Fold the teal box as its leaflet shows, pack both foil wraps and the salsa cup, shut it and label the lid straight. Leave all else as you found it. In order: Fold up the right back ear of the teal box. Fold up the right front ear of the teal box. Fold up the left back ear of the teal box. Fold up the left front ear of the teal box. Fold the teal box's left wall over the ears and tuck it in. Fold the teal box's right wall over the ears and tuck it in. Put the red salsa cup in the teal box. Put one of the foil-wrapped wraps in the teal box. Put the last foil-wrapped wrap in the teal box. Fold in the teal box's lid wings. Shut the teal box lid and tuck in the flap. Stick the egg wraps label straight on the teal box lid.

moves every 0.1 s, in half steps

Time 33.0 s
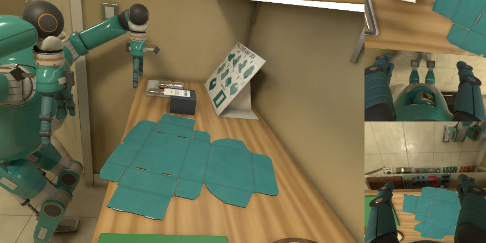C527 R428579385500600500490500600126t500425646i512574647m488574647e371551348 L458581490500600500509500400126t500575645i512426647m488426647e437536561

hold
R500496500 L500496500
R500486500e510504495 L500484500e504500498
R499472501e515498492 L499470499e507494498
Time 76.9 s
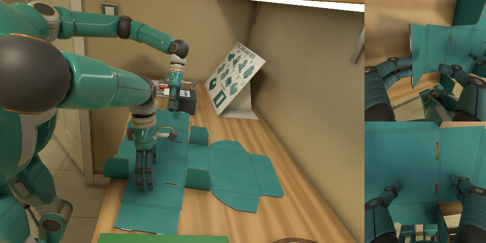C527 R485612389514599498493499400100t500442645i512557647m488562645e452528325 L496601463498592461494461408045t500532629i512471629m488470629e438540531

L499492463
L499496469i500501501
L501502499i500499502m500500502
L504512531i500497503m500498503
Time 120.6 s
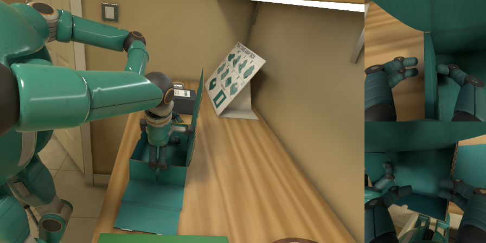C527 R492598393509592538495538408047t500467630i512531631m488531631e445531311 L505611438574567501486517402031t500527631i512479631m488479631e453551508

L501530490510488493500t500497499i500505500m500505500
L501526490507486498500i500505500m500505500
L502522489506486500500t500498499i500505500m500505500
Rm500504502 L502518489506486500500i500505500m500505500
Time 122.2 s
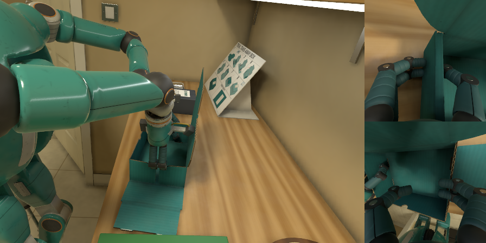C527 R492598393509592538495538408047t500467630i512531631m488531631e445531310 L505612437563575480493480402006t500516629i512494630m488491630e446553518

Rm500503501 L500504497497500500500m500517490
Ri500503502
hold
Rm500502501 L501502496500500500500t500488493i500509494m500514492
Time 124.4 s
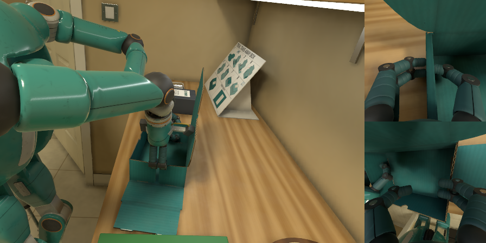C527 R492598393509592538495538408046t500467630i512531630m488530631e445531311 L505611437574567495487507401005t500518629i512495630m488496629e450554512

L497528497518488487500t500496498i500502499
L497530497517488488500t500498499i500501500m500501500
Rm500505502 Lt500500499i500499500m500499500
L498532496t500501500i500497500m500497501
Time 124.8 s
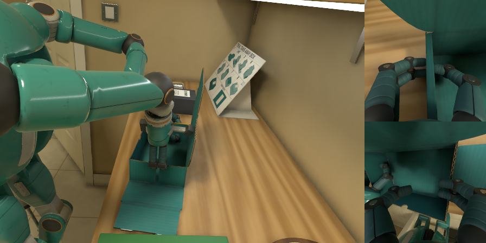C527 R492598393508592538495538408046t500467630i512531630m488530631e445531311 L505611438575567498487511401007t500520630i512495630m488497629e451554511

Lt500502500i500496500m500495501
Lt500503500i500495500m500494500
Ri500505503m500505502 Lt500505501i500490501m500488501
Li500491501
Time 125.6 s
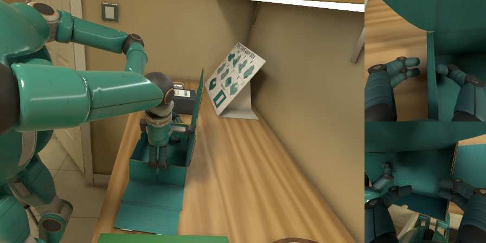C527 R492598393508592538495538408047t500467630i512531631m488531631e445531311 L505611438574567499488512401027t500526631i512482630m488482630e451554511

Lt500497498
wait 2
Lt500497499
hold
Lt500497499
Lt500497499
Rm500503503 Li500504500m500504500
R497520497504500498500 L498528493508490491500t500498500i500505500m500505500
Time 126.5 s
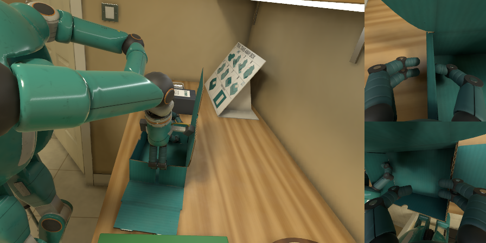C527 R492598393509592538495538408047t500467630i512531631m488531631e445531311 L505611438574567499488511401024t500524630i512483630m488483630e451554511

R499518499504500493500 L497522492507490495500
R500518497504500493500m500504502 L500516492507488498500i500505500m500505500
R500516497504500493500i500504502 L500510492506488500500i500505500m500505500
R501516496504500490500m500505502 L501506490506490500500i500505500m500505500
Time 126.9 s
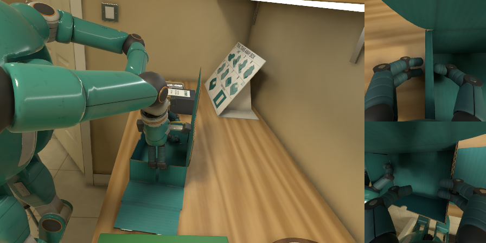C527 R492598393515592537498538408046t500467630i512532631m488530631e444530309 L504611437570571500489510401017t500523630i512489631m488489630e451554510

R503516497504500490500i500503502 L502502491503492503500i500505500m500505500
L501502496492492503500i500505500m500505500
Ri500503502 L503504500479494502500i500501500m500505500
Rm500503500 L501506501472498501500t500491496i500505496m500504497
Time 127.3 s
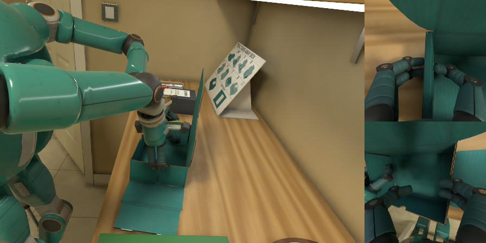C527 R493598393519591538499538408047t500467630i512531631m488533632e443530308 L505611437568573494492499400014t500523630i512491631m488492632e450554511

Ri500504501m500502500 L501506501472500501500t500484493i500509494m500508494
L500506500480500501500t500481490i500512492m500512491
Rm500501500 L499508499491500498500t500486493m500512492
Rm500501500 L499508499504498490500t500486493i500511494m500515491e503508494
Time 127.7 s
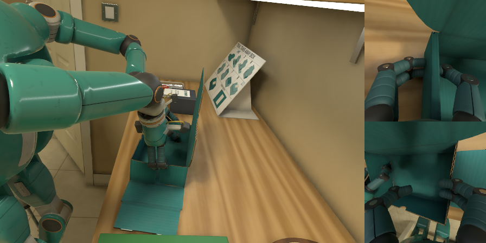C527 R493598393519591538499539408047t500468630i512530631m488533631e443530308 L505611437570570486492488401005t500516628i512495629m488493630e447556517

Rm500501500 L500510497514498485500
Rm500501500 L500512497518500487500i500512494
Ri500505502m500500501 L500514497518500489500t500486492
Rm500499500 L500518497518498489500
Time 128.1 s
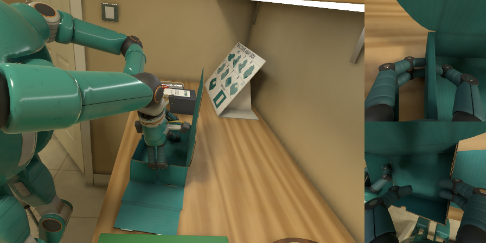C527 R493598393519591538499539408047t500468630i512530630m488532631e443530308 L505611437575566493490500400004t500516629i512495630m488495630e448556514

R500516497 L500520497518496489500t500485491i500511492m500512493
L500524497518494489500
L498526496519494488500e514516464
L498526496517492488500
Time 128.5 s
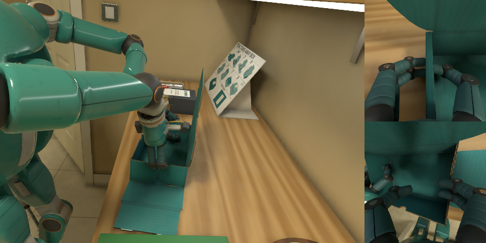C527 R493598393519591538499539408046t500468630i512530630m488531631e443530308 L505610437575566496488507401004t500516629i512494630m488496630e450555512

Ri500506502
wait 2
L501528496512490490500t500487493i500510494m500508495
Ri500506503 L501530496514490488500t500490494i500508495m500506496
Ri500506503 L501532496514490488500t500491496i500507496m500505497
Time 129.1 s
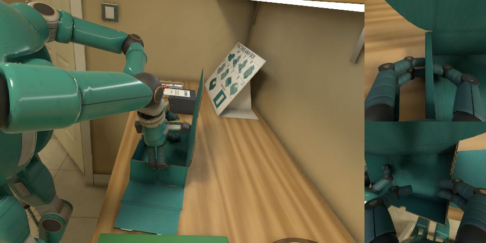C527 R493598393519591538499538408046t500467630i512531630m488531630e443530308 L505610437575566496488508401004t500517629i512494630m488496630e450554511

Ri500506503 L501532496514490488500t500492496i500505496m500504497
L501534496514490488500t500493497i500505497m500503498
L504536496514490488500t500494497i500504497
Ri500506503 Li500504498
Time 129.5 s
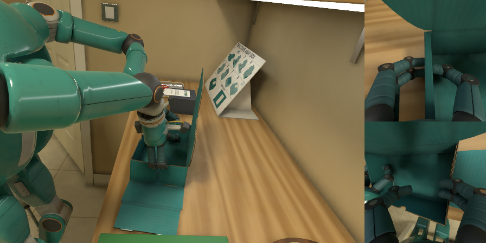C527 R493598393519591538499538408046t500467630i512531630m488531630e443530308 L505611437575567497487510401005t500517629i512494630m488496630e451554511

Lm500502499
Ri500506503m500501501 Lt500495498
hold
hold
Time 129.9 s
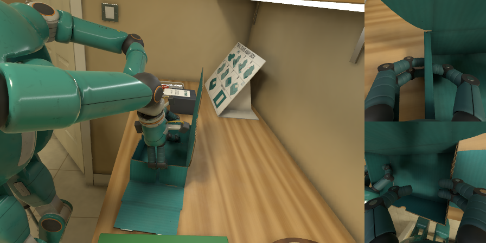C527 R493598393519591538499538408046t500467630i512531630m488531631e444530308 L505611437574567497487511401005t500517629i512494630m488496630e451554511

L503534497512490487500t500496498i500503498m500501499
L503536497518490487500t500496499i500502499
Rm500502501 L503536494521490486500
L503536494519490485500t500496499m500499500
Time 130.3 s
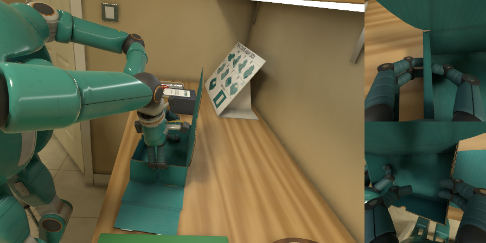C527 R493598393519591538499538408046t500467630i512531631m488531631e444530308 L505611437574567500487515402006t500518629i512493630m488496630e452554509

L504538496521490484500t500497499
L503538497522490485500
L503538497519488485500
Li500503499
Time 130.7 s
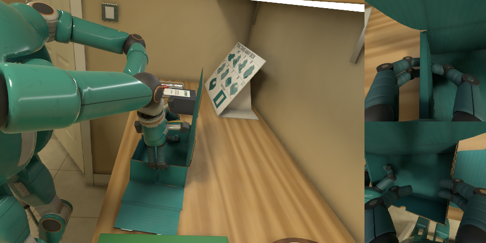C527 R493598393519591538499538408046t500467630i512531631m488531631e443530308 L505611437575566506487523404007t500518629i512492631m488495630e453554506

Ri500505503
Rm500502500
hold
R501502499 L503534500499496486500t500499500i500502500
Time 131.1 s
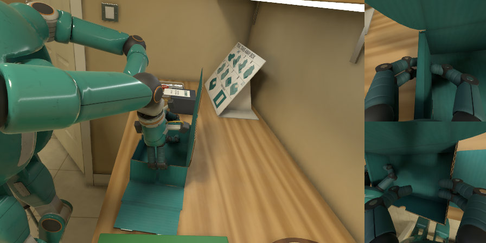C527 R493598393519591538499538408046t500467630i512531631m488531630e443530308 L505611437575566509490525404007t500516629i512490631m488494630e454554504

R503480497t500499500i500507503m500503501 L503528500488496489500t500501501i500501500m500501500
R502468480503500500500t500496506i500517513m500513513 L504522501483498492500t500503500i500500499m500500499
R498466452504502496500t500490513i500510512m500511514 L504518501479500494500t500505500i500499499m500499499
R493478425505502494500t500490513i500504509m500507511 L504514501477500495500t500506500i500498499m500498499
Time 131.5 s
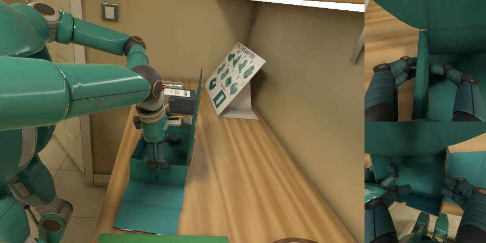C527 R492592387520590539499540408063t500463635i512546642m488542641e440527303 L505611436574568502492512401012t500518629i512487632m488490631e452555507

R491488407507502495500m500501505 L503510500477500498500t500500501i500502499m500501500
R490494398507504495500e422486434 L504508501483500498500t500492501i500502499m500501500
R489494394507504493500m500500501 L503512503i500502499m500501500
R489496394507502493500 Lt500493500m500501499
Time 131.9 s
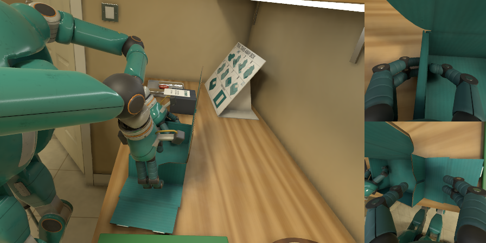C527 R490589366526587543499544410070t500456644i512543645m488543645e423524289 L505611436573568495493500400010t500515630i512487632m488488631e450556511

R490500396507502495500 L500516503t500495499
R492512397508502497500 Lt500501499
R492528400513500498500 L500518506t500498498i500504498m500504498e497504503
R492538400515498498500 L500518506494500497500t500495496i500507496m500507496e493506510
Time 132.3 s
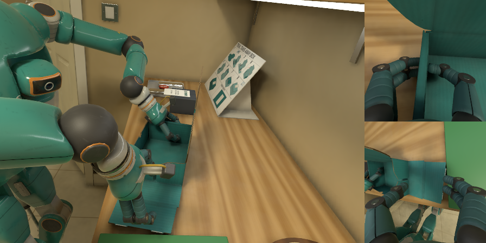C527 R488590344530582549500551414070t500456644i512543645m488543645e407524281 L505611435573568494492500400008t500513629i512487631m488487631e450556511

R492542400515498498500 L500518508486500498500t500492495i500508496m500509496
R494542429511498500500 L500518508480500498500
R498542476 L499518510477500498500i500507497
R502534504 L499518510477502498500
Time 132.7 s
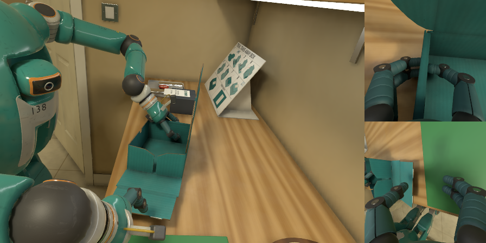C527 R487598329530577557502559419069t500456644i512543645m488543645e402528278 L505611436572568486493487401005t500511629i512489630m488489630e447556516

L500518508479500497500t500493496
L500518508479500497500
L500518508476500497500
R502502515 L500516506483500495500
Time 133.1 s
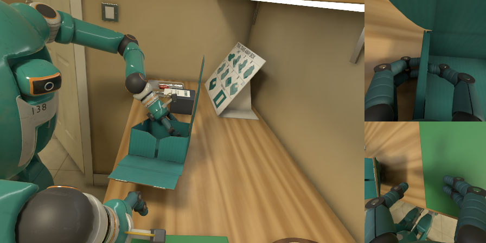C527 R487600330530577556502558419069t500456644i512543645m488543645e403529279 L505611437571566474493470405005t500511629i512489631m488489631e442557522

R504502537 L499516504
R505502548 L500516500504498493500
R505502548 L499516499514498494500
R506500544e520498508 L498516496521498492500
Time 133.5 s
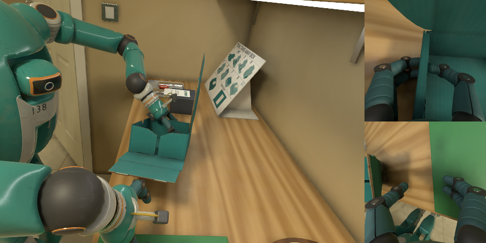C527 R488600339530577556502558419069t500456644i512543645m488543645e406529280 L505611437571566475492472404005t500511629i512489631m488489631e443557522

R504500539e516494506 L498516496522498491500
R504498537501500499500t500499500 L500516497522498493500
R506500535t500500499i500499499m500499499 L500516497522498493500
R504492539501500499500t500501500i500498500m500499500 L500516497524498492500
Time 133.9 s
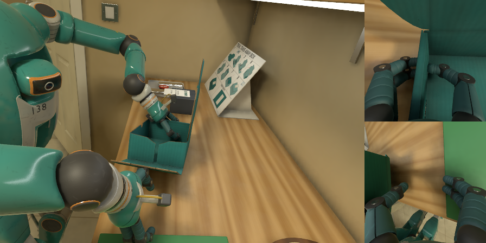C527 R489600347530577556502559419069t500456644i512543645m488543645e409529281 L505611436572568486492487401006t500511628i512488631m488489630e447557517

R506478546501502496500t500507500i500495500m500495500 L498516496524498495500
R508474559505502494500t500511499i500492499m500492499 L498514496518500498500i500510495
R510476575513498495500t500514498i500489499m500489499
R512482584514498497500t500511498m500491499
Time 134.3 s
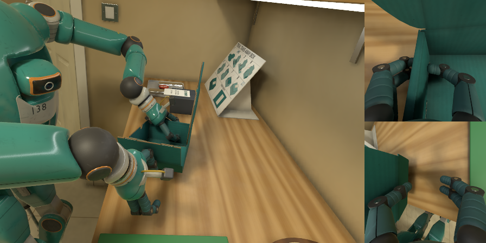C527 R490594360533573560504562422052t500466643i512535644m488536644e413529283 L505612436574567493492499400006t500511628i512487631m488489630e449557512

R516490589507500495500t500507497i500494498m500494498e549500526
R516504589494502495500
R519518586484506494500
R517528567476508491500i500500499m500500499
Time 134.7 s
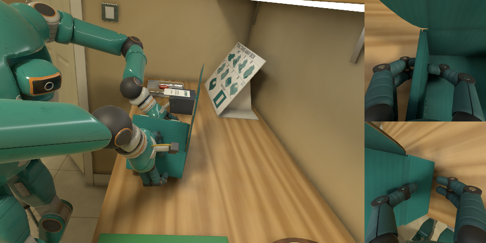C527 R493595378537573557505560420032t500480637i512529642m488530643e426528291 L506612436574567494493500400005t500510628i512487631m488489630e449557512

R515530549471510487500t500492502i500500499m500500499
R514530540468512487500t500486505 Li500510496
R516526536466512487500t500482507i500500499m500500499 L492514485499504501500
R517524535464510489500t500478509i500502499m500502499
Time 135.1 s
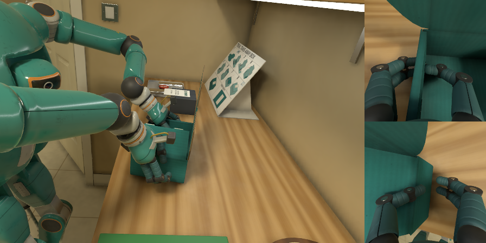C527 R496600381549579536502540408020t500493629i512529641m488530642e435529298 L506611438575567496494501400005t500506626i512484632m488484632e449556513

R518524533463510490500t500478510i500500499m500500499
R514534526463512493500t500474512i500501499m500501499 Lt500499499i500513494m500514494
R516544521466512493500t500475514i500497496m500497496e558520573
R516552515467512494500t500471513i500500490m500500490 Le505504491
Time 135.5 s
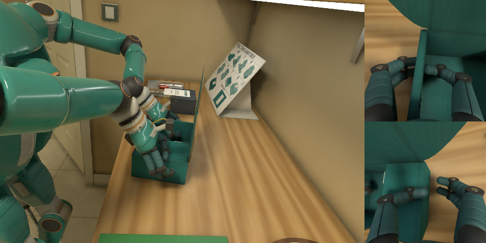C527 R498600384558580513498518402016t500496618i512529640m488530640e444529309 L506611439575566497494501400005t500505625i512483633m488483632e449556512

R506504500501500501500t500470512i500496491m500496491 L506504500500500500500
R503502494512496505500t500467515i500498494
R507506504t500465511
Rt500469508m500499499
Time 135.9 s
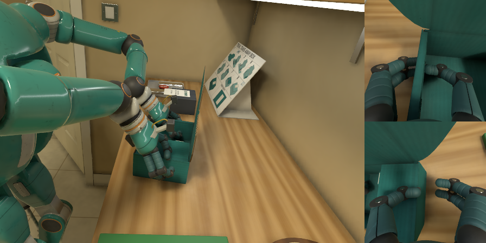C527 R499600382558580513498518402027t500482622i512526631m488526631e443529307 L507611440575567499496503400005t500506626i512484632m488484632e450555513

Rt500470508 L497504489497504500500
Rt500472508
hold
R496502519501498501500t500468507i500507502m500508502 L496506480497506500500t500495497i500516492m500517492
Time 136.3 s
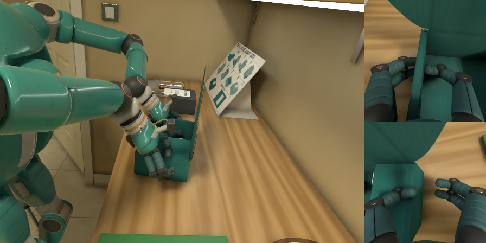C527 R499600382558580513498517402033t500476623i512526631m488526631e443529307 L508611441575566498496502400005t500506626i512484632m488483632e449555514

R495496520507498504500t500459513i500510508m500511508 L496508483496508502500t500493495i500518490m500519490
R494494519510496507500t500453513 L497512486494512503500t500492495m500520490
R494494521510496507500t500454511i500508507m500508507 L495514485494512503500t500493495
R494494524512496505500t500458506 L495516482496510502500
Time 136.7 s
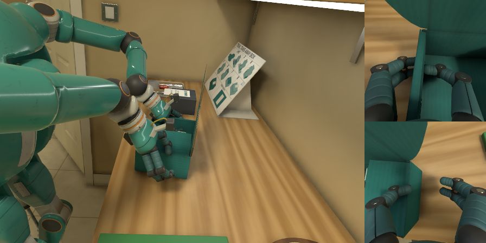C527 R498597381556581518498523403054t500465634i512536639m488537638e440527304 L509611443574567494491501400004t500505625i512483632m488483632e447553517

R494494527513494507500 L493516478496508502500
R495492526510494507500t500467500i500501500
R495492526510496507500t500468500
R495492523510496507500t500474499
